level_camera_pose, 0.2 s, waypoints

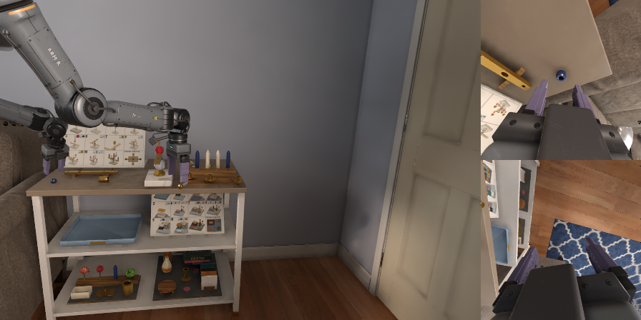R -214 346 1112, 0 100 0, 59 0 -81, 94. L -808 421 1348, -28 94 19, -58 -1 -82, 51. Base. Camera 1225, 1 24 97, 100 -5 0
R447586528500600500559500419094 L298605587472594519442499418051 B500500500

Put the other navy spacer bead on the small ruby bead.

L298606587472594519442499418051
